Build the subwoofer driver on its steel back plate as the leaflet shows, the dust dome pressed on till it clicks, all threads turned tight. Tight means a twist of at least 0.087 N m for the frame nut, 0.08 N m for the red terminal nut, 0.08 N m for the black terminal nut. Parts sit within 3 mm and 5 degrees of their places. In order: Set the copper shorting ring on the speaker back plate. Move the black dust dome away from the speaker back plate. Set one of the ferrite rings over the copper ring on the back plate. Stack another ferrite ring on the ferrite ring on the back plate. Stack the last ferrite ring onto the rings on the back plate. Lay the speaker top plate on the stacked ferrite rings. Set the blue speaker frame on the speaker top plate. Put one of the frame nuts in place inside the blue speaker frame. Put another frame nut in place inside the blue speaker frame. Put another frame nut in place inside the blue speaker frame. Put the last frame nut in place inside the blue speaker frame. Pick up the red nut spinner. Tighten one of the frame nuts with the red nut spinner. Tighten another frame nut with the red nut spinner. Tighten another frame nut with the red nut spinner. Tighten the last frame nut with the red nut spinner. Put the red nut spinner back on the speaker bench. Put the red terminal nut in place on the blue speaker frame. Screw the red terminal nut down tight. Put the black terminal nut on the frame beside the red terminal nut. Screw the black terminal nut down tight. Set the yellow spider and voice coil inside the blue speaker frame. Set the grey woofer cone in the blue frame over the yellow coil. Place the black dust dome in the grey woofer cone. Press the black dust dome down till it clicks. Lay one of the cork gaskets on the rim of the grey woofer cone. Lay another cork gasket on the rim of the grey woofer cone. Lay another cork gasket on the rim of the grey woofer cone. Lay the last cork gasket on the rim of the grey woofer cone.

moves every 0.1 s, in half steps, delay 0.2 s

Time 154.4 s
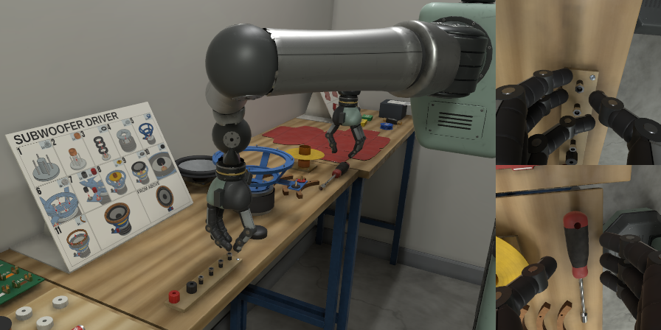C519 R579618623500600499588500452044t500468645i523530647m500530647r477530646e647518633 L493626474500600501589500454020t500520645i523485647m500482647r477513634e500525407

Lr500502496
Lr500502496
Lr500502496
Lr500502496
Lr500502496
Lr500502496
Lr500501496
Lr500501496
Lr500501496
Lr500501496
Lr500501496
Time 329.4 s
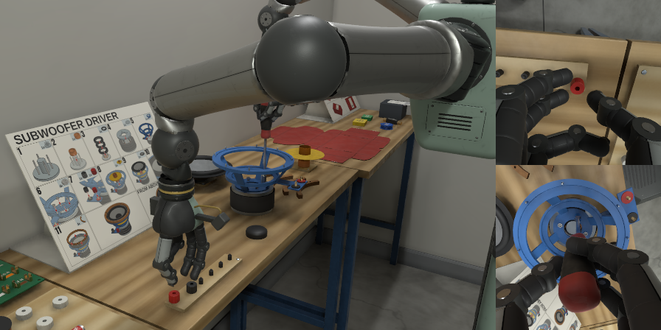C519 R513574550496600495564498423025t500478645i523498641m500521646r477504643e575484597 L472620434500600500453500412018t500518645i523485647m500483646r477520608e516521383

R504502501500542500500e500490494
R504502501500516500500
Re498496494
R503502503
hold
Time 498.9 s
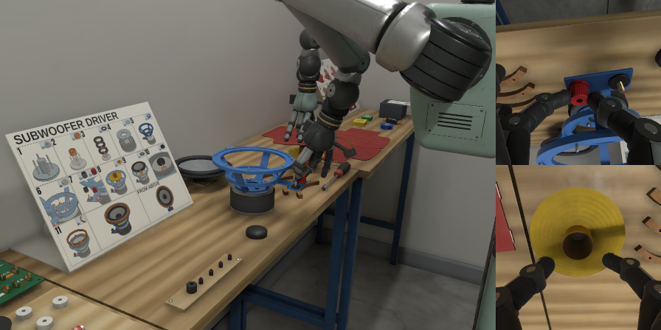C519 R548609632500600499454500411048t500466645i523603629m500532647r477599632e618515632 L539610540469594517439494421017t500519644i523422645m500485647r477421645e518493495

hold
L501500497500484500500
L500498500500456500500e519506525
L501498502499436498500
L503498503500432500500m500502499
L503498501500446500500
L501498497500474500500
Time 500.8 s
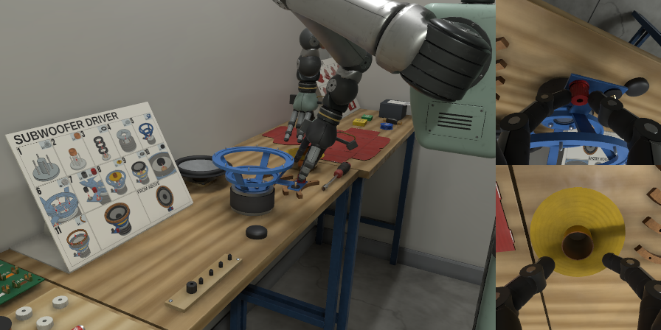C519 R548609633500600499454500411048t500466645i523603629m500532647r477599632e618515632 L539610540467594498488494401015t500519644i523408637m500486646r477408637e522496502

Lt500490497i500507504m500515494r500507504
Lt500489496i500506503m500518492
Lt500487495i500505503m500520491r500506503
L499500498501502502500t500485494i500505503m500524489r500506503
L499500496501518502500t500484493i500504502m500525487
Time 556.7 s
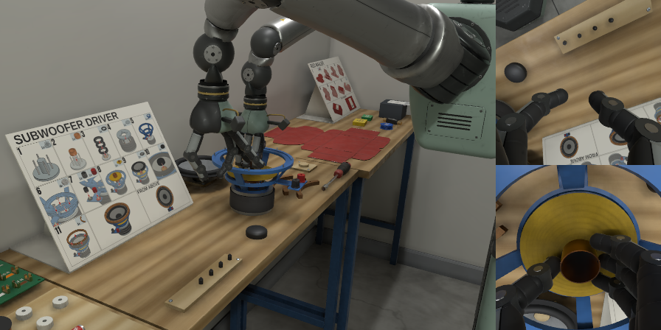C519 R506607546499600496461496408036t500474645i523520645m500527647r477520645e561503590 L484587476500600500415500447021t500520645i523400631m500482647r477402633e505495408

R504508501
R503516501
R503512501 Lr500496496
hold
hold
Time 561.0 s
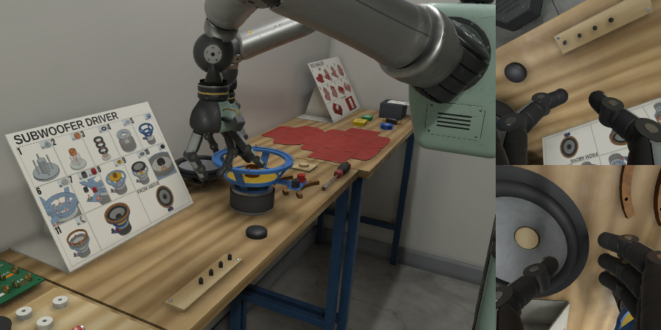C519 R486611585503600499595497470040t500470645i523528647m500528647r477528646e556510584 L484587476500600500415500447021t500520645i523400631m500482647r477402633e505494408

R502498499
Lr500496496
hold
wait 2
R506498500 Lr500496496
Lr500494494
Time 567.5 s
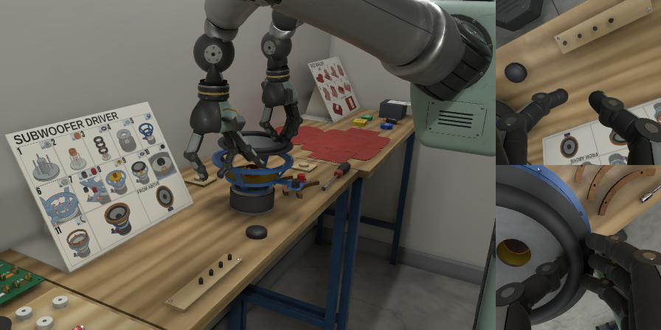C519 R524591554511599506588488545018t500483644i523517647m500518647r477507644e570488593 L484587476500600500415500447021t500520645i523400631m500482647r477399631e505494408

hold
hold
hold
hold
hold
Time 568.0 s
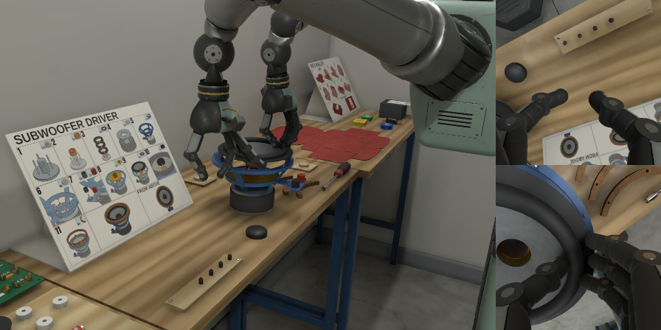C519 R524593554511599505588488546018t500483644i523517647m500518647r477507644e569489594 L484587476500600500415500447021t500520645i523400631m500482647r477399631e505494408

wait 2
R503500501
hold
R503498501
Rt500515494
hold
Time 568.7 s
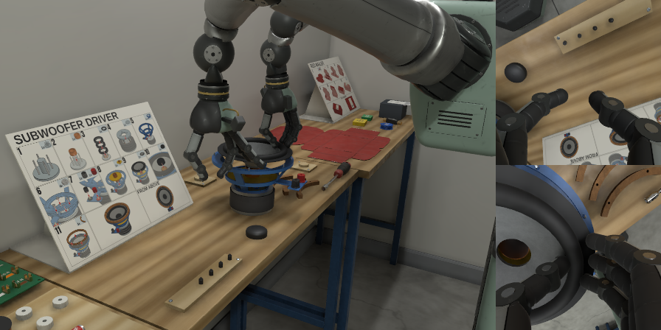C519 R524593555511599505588488546018t500483644i523517647m500518647r477507644e569489594 L484587476500600500415500447021t500520645i523400631m500482647r477399631e505494408

R503498501
R499498503499500498500
R495496504499502496500
R495496504
hold
R503498501500500500500
Rm500482492r500498498
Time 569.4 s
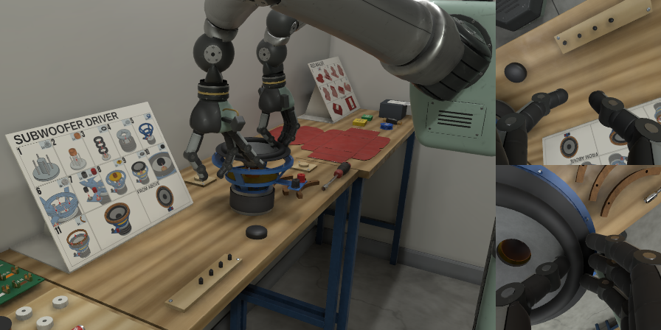C519 R522593555513599505588486545018t500483644i523517647m500518647r477507644e568490593 L484587476500600500415500447021t500520645i523400631m500482647r477399631e505494408

hold
hold
R503510501
R503520501
R502522499499500498500
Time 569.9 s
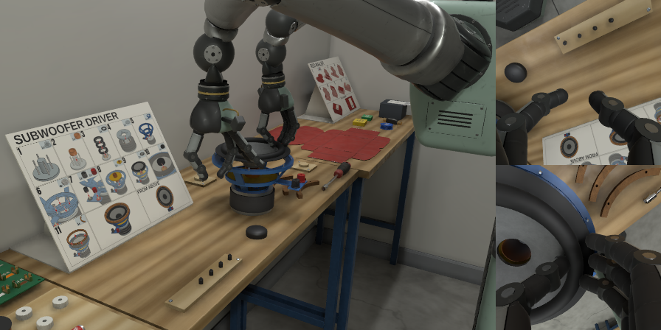C519 R522593555513599505588486545018t500483644i523516647m500518647r477507642e568490593 L484587476500600500415500447021t500520645i523400631m500482647r477399631e505494408

R502518499501500496500
hold
R503502501
hold
hold
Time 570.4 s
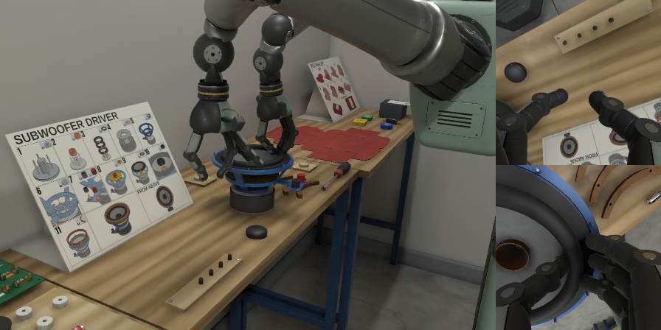C519 R522598555515599505588484545018t500483644i523516647m500518647r477507642e566493591 L484587476500600500415500447021t500520645i523400631m500482647r477399631e505494408

Rr500499501
hold
R502498499502500499500t500512496i500489496m500486494
Rt500503499i500496499m500504502r500499499
Rt500499500i500499500m500509504r500500499
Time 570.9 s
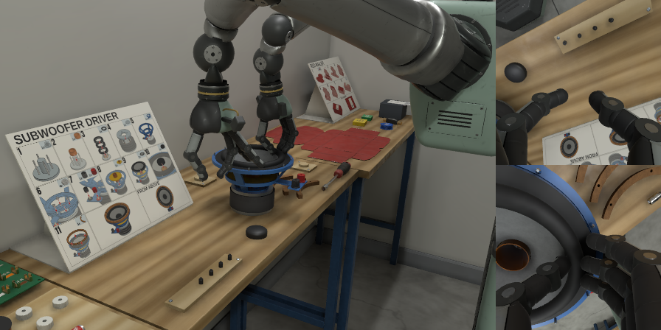C519 R522598555516599505588484545008t500483644i523517647m500509644r477507644e565493591 L484587476500600500415500447021t500520645i523400631m500482647r477399631e505494408

Rt500499500i500500499m500509503
Rt500497500i500503500r500501499
Rt500497500i500504500m500504500r500503500
Rt500493500i500506500m500505500r500510502
Rt500490501i500509500m500508500r500515504
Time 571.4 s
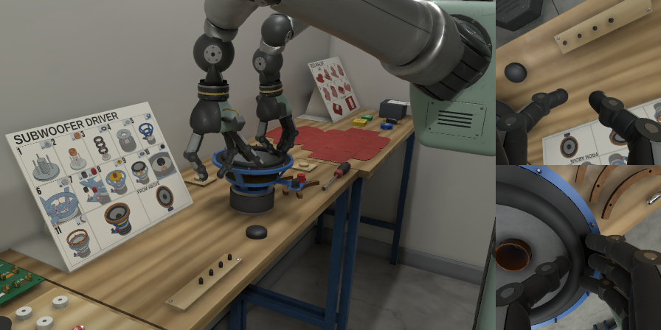C519 R522598555516599506588483545019t500482644i523518647m500519647r477508642e565493591 L484587476500600500415500447021t500520645i523400631m500482647r477399631e505494408

Rt500492501i500507500r500514504
Rm500504500r500510502
hold
Rr500503500
Rt500499500
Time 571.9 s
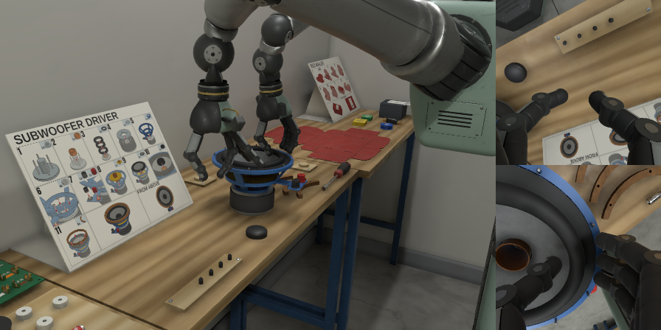C519 R522598555516599506588483545035t500473645i523526647m500526647r477524646e565493591 L484587476500600500415500447021t500520645i523400631m500482647r477399631e505494408

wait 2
Lt500503501i500498498m500497501r500499499
Lt500516505i500504503m500484504r500506504
Lt500536505i500515510m500469504r500514510
Lt500545501i500522513m500454500r500521513
Lt500541497i500518509m500463497r500516508
Lm500475495
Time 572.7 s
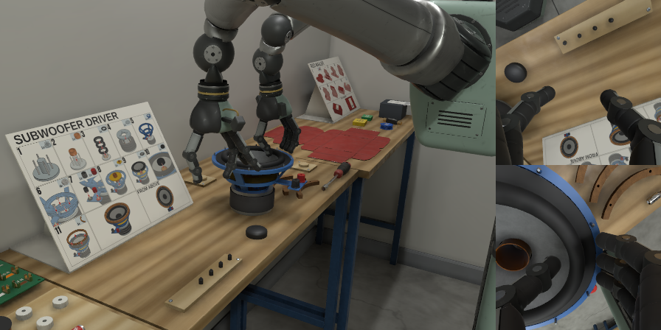C519 R522598555516599506588483545036t500473645i523526647m500526647r477526646e565493591 L484587476500600500415500447076t500547650i523415643m500454652r477415642e505494408

Lt500515496m500487497r500502500
Lt500509497i500501499m500493498r500502500
Lm500496499
R504484501 L509500508t500499499i500504500m500504500r500506501
R504458501e511472496 L517506518500502500500t500494499i500507500m500508500r500508500
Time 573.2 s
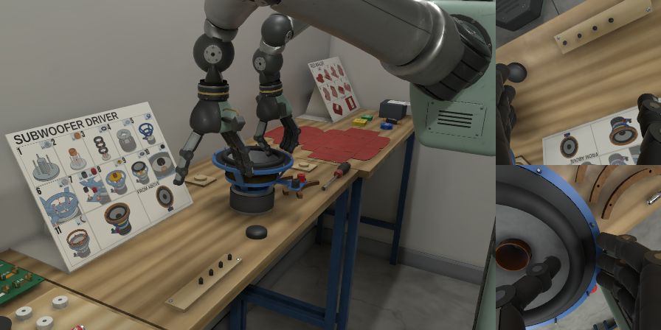C519 R522598555516599506588483545036t500473645i523526647m500526647r477526646e565493591 L484587476500600500415500447126t500575646i523426646m500427647r477425646e505494408

R503436501e517460494 L524512528500506500500t500491500i500509500m500510500r500510500
R503426501e520454491 L526514533500506500500t500490500i500510500m500510500r500510500
R511434513501512502500e528450497 L529516537500508500500t500491500i500510500m500510500r500511500
R524448534503528503500e540458518 L533522542500510500500t500492500i500511500m500510500r500511500
R538466557504548507500e550480549 L536526545500512500500t500494500i500511500m500510500r500511500
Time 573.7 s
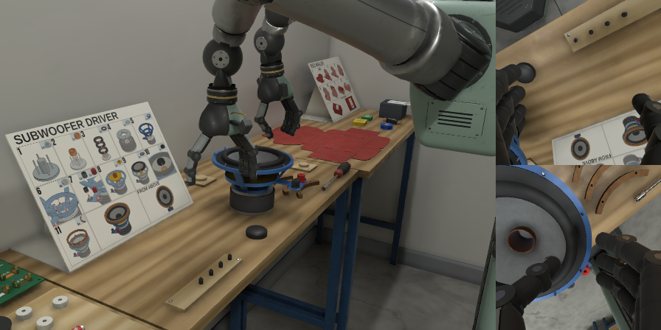C519 R523582556515599506590484541036t500473645i523526647m500526647r477526646e571482590 L489591483500600500413500451106t500563646i523439647m500440647r477439647e502494415

R550480578507572508500e565500573 L537528549500514500500t500494499i500511500m500510499r500511500
R555490587508586510500e571504573 L537528549500514500500t500493499i500511500m500510499r500511500
R553496583508592510500e574496562 L537532547500514500500t500492499i500510500m500509500r500510500
R550500578506594511500e572506558 L535536541500514500500t500491500i500505500m500505500r500505500
R548504573505592509500e570520557 L532540538502514499500t500491500i500503500m500504500r500503500
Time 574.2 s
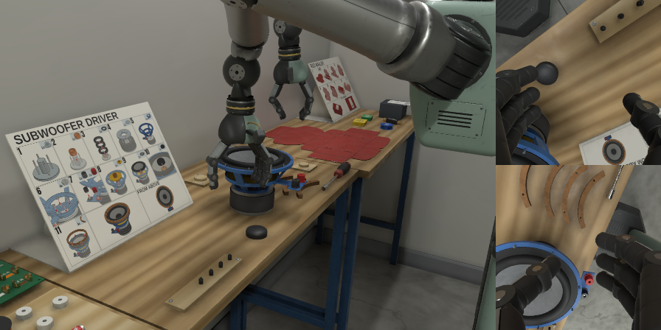C519 R535577576509600503596492474036t500473645i523526647m500526647r477526646e590479607 L499599496500600499407500462081t500554645i523456647m500455646r477456647e498496429

R548508573504592507500e569528555 L529542537502514499500t500497500m500501500r500501500
R548512574503592508500e572534552 L526544533501512502500t500495500i500505500m500505500r500505500
R552520578502588506500e575538548 L522546528501512502500t500501500i500501500m500501500r500501500
R553530581502584506500e574542543 L520550523502510499500t500497500
R543534566500570506500 L516548516500508500500t500499500i500499500
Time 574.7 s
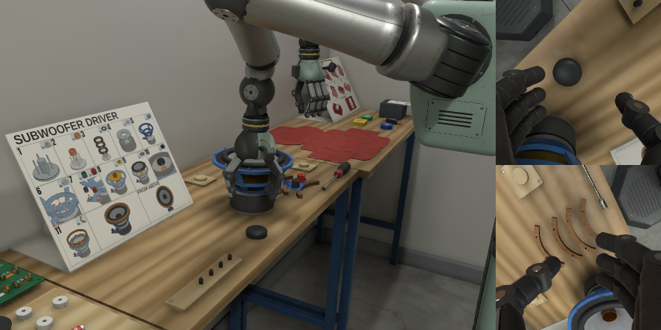C519 R547581597503600500542499409036t500473645i523526647m500526647r477526646e612486622 L506612506500600500403500474069t500547645i523460647m500460647r477460647e495502443

R529536541499546503500 L510542509500506500500t500490499i500505499m500505499r500505499
R515528520500524500500 L506534504t500499500i500499500m500499500r500499500
R506512504 L501530497502502499500t500498500i500499500m500499500r500499500
R501500496503502501500 L499522496
hold
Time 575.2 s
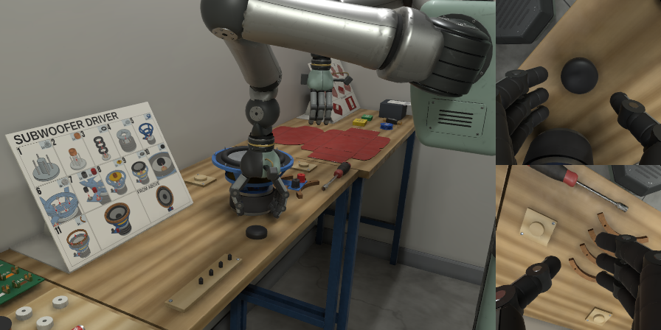C519 R554588609500600499505499400036t500473645i523526647m500526647r477526646e622494628 L509623509500600500402500479065t500543645i523460647m500460646r477460647e494509449

L503500497
hold
hold
hold
hold
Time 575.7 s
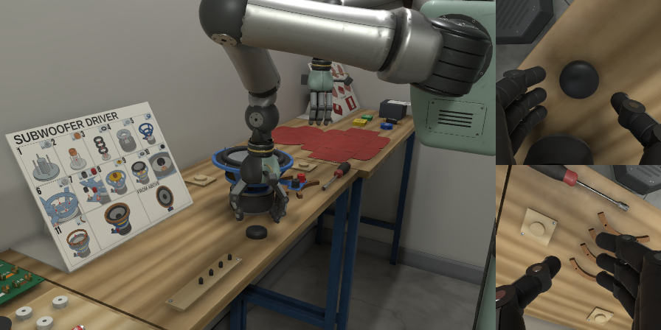C519 R554588608499600500504500400036t500473645i523526647m500526647r477526646e622494628 L509624509500600500402500479066t500543645i523460647m500460646r477459647e493510449

hold
hold
R501498496 L501498496
R500498494
hold
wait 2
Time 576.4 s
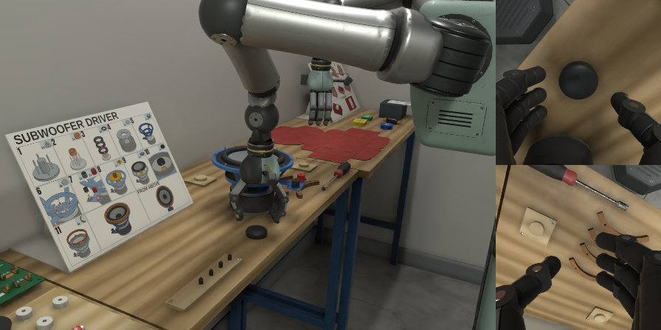C519 R554588608500600500505500400036t500473645i523526647m500526647r477526646e622494628 L509624508500600500402501479066t500543645i523460647m500460646r477459647e493510449

L502522499
L502544499501500502500
L500544500
L500530500
L501516497e497522499
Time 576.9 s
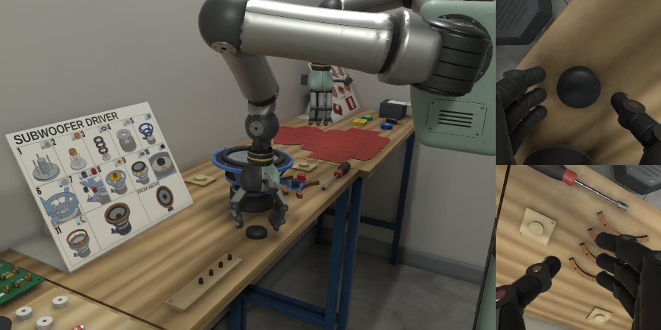C519 R554588608500600500505500400036t500473645i523526647m500526647r477526646e622494628 L509632508500600500402500479066t500543645i523460647m500460646r477459647e493515451

Le497520492
R501498497
hold
hold
L502500499
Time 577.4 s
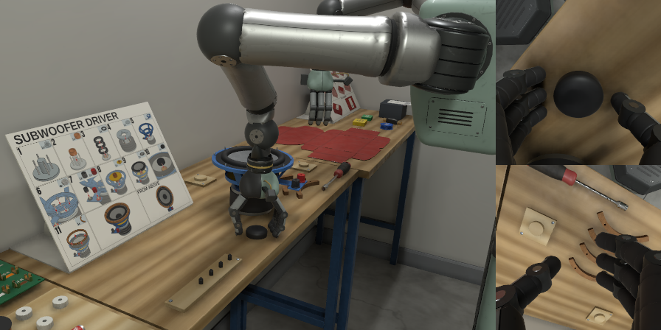C519 R553588608499600500505500400036t500473645i523526647m500526647r477526646e622494628 L509634508500600500402500479066t500543645i523460647m500460646r477459647e492519450

Lt500498500i500502500m500502500r500502500
Lt500495500i500505500m500505500r500505500
Lt500491500i500509500m500509500r500508500
Lt500489500i500511500m500511500r500511500
Lt500492500i500506500m500506500r500507500
Lt500496499i500502500m500502500r500502500
Lt500494499i500502500m500503500r500502500
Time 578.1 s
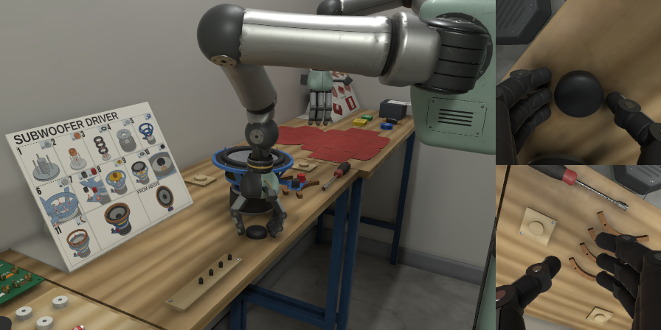C519 R553588608499600500505500400036t500473645i523526647m500526647r477526646e622494628 L509634508500600500402500479049t500535645i523468647m500468646r477467647e492519450

Lt500492498i500503499m500505499r500503499
Lm500506499
Lt500492499i500504500m500508499r500505500
Li500503500m500509499
Lr500503500
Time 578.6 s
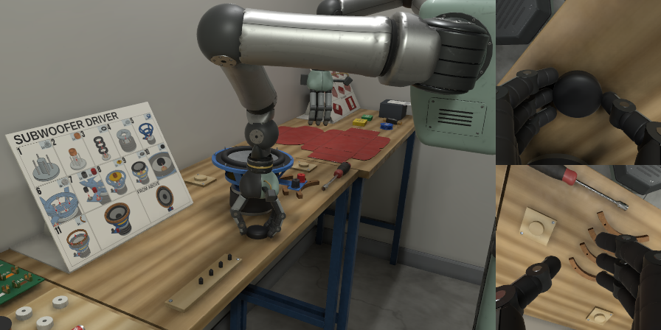C519 R553588608500600500505500400036t500473645i523526647m500526647r477526646e622494628 L509634508500600500402500479047t500532644i523472646m500467647r477471646e492519450

Lt500492499i500502500m500510499r500502500
L501496497m500511498r500502499
L501476497i500503499
L501454497
L501436497
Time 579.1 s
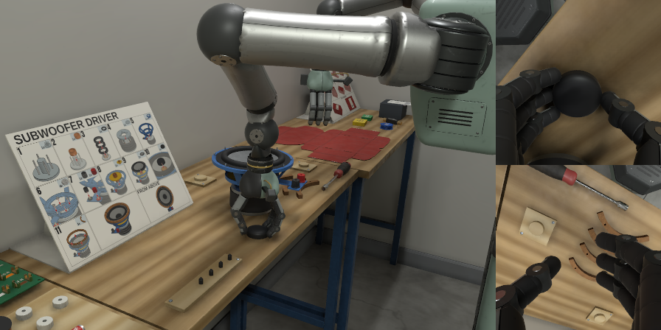C519 R553588608500600500505500400036t500473645i523526647m500526647r477526646e622494628 L509632508500600500402500479047t500531645i523474646m500467647r477475646e492518450

L501426497
L499418498
L499412498
L501410497
L502410499498498501500e516444490
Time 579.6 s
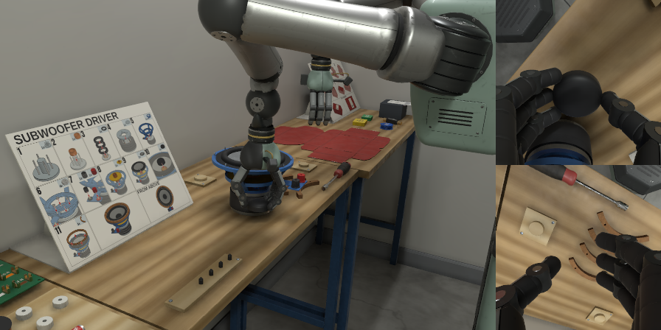C519 R553588608499600500505500400036t500473645i523526647m500526647r477526646e622494628 L508611508500600501402500479047t500532645i523475646m500467647r477475645e494505444

L499422515498492501500e515452508
L498436537500484500500e514462529
L496454569500472500500e517458564
L494472595500464500500t500491498i500501500m500511498e521470592
L492488608500460500500e517498602
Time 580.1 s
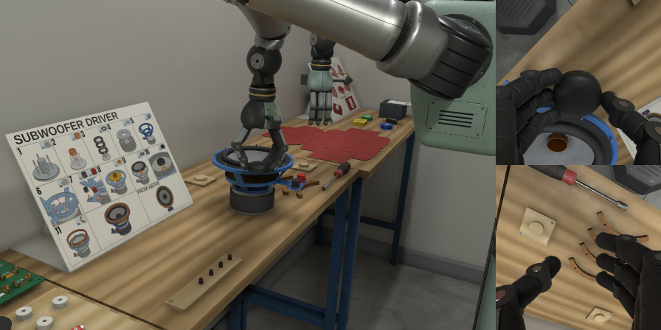C519 R553588607499600500505500400036t500473645i523526647m500526647r477526646e622494628 L508592517500600500406500467047t500532645i523475646m500467647r477475645e498492449

L492500608500458500500e517516602
L495512597500462500500
L495520584503470501500
L496528552503482501500
L499536523503492501500
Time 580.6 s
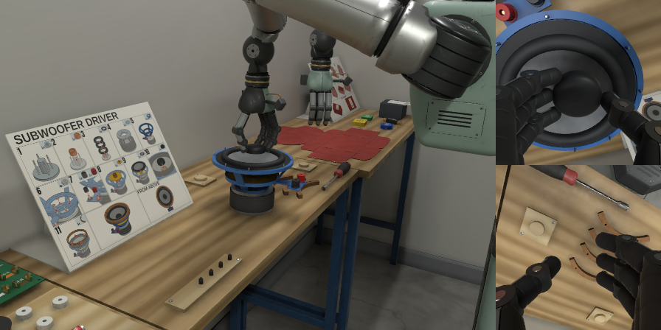C519 R553588608499600500505500400036t500473645i523526647m500526647r477526646e622494628 L506593545500600499423500436047t500531645i523475646m500467647r477475645e504495476

L499536504
L501532497
L501520496
hold
hold
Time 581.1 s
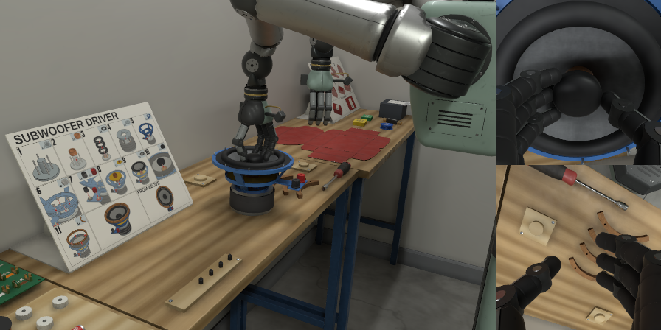C519 R553588608499600500505500400036t500473645i523526647m500526647r477526646e622494628 L505602549500600500426500433047t500531645i523475646m500467647r477475645e504502480

L501498497
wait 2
L499502496
L498504494502500499500
L498502494
L499500496
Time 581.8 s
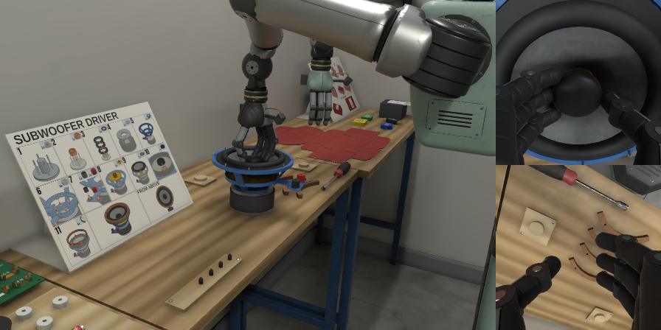C519 R554588608499600500505500400036t500473645i523526647m500526647r477526646e622494628 L505602549500600500426500433047t500531645i523475646m500467647r477475645e503502479

L501500497
hold
hold
hold
L501504497
L501510497502498499500
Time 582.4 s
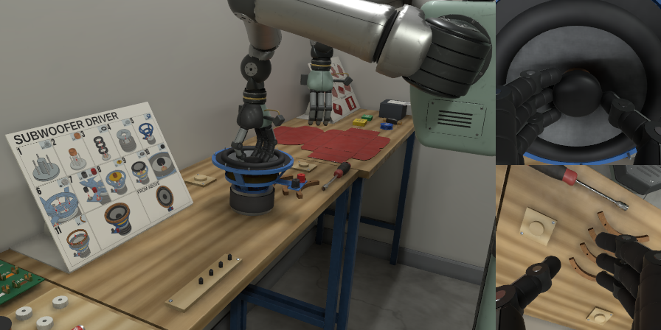C519 R554588608499600500505500400036t500473645i523526647m500526647r477526646e622494628 L505603549500600501426501433047t500531645i523475646m500467647r477475645e503502479

L501508497
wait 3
Lt500496499i500501500m500506499
Lt500499500i500501500m500501500
Lt500501500i500499500m500499500r500499500
Lt500501500
L501498496t500501500i500498500m500499500r500498500
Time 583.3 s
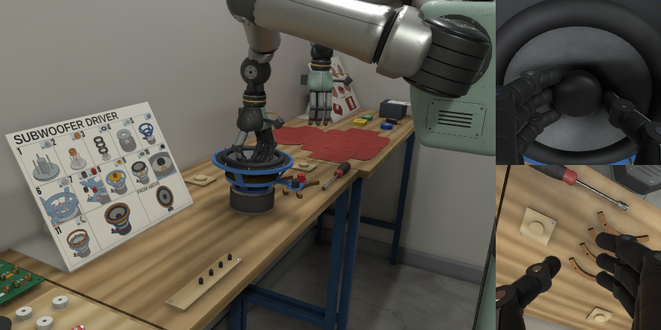C519 R554588608499600500505500400036t500473645i523526647m500526647r477526646e622494628 L505605549501600501426501432048t500532645i523474646m500466647r477475645e503504479

Lt500502500i500498500m500499500r500498500
Lt500505500i500496500m500496500r500495500
Lt500506500i500496500m500496500
Lt500506500m500497500
Lt500506500i500497500r500497500
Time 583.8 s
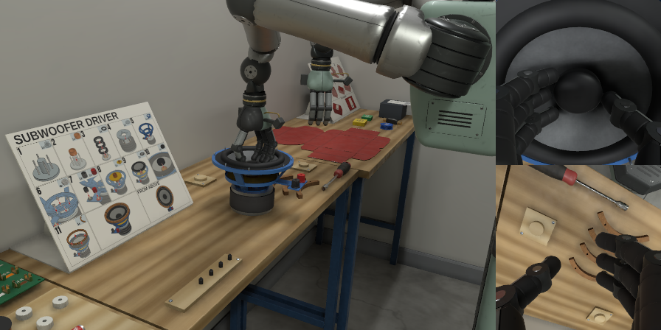C519 R554588608499600500505500400036t500473645i523526647m500526647r477526646e622494628 L505604549500600502426501432053t500534645i523471646m500463647r477472645e503503479

Lt500506500i500497500m500498500
Lt500506500r500497501
L501498497i500497500m500497500
L501492497
L503484497t500505501m500499500
L505472496498502501500t500502500i500500501m500501500r500499500
L505474496496502501500t500498500i500498500m500503500r500498500
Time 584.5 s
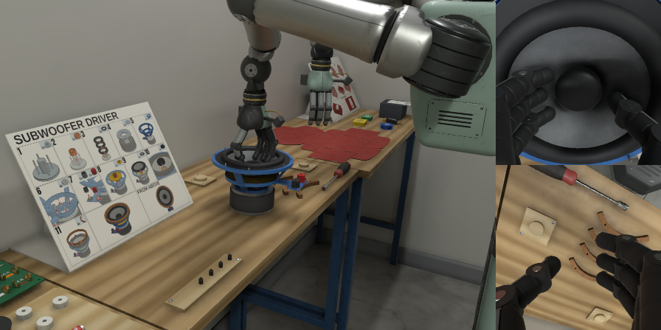C519 R553588608500600500505500400036t500473645i523526647m500526647r477526646e622494628 L505602549500600502426501432062t500540645i523468646m500461647r477468646e503502478

L504486499t500496500i500498500r500497500
Li500498500m500504500
L501498497
L501498496m500502500
Lr500499501
